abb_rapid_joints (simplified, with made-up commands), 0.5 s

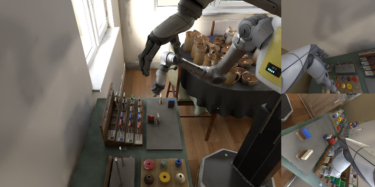R joints -6 20 26 120 49 -90 -84, 452 -500 120, 38 -33 -86, 42 89 -15, 30, tips 13 19 134, 16 83 136, 7 47 80, -11 44 71. L joints 114 31 -72 71 -100 87 -116, 647 -89 599, 0 0 -100, -100 0 0, 104, tips 9 10 133, 25 -112 135, 6 -113 135, -11 -113 131. Torso joints 865. Base. Camera 898 336 888, -30 -71 -64, -91 41 -3
T_ROB_R: MoveAbsJ [-5.9,20.3,26.4,119.9,48.6,-90.3,-84.4], v10, fine, tool0;
T_ROB_R: g_MoveTo 30.2;
T_ROB_R: Set_thumb [13.3,18.6,133.9];
T_ROB_R: Set_index [16.0,83.1,135.5];
T_ROB_R: Set_middle [6.9,46.9,80.5];
T_ROB_R: Set_ring [-10.8,43.5,71.2];
T_ROB_L: MoveAbsJ [113.7,31.0,-72.1,70.8,-100.2,87.4,-115.6], v10, fine, tool0;
T_ROB_L: g_MoveTo 103.7;
T_ROB_L: Set_thumb [8.8,9.9,133.1];
T_ROB_L: Set_index [24.9,-112.5,134.8];
T_ROB_L: Set_middle [6.5,-112.6,135.3];
T_ROB_L: Set_ring [-11.4,-113.3,131.3];
Set_torso [865.1];
Set_base [0.0,0.0,0.0];

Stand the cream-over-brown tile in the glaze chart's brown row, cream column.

T_ROB_R: MoveAbsJ [-13.1,17.0,27.4,124.3,49.4,-88.5,-87.3], v150, fine, tool0;
T_ROB_R: g_MoveTo 30.3;
T_ROB_R: Set_thumb [12.6,18.5,133.9];
T_ROB_R: Set_index [15.9,83.3,135.5];
T_ROB_R: Set_middle [6.9,47.0,79.8];
T_ROB_R: Set_ring [-11.3,43.6,70.8];
T_ROB_L: MoveAbsJ [113.6,30.8,-72.1,70.6,-100.3,87.3,-115.7], v10, fine, tool0;
Set_base [0.1,-0.1,0.0];
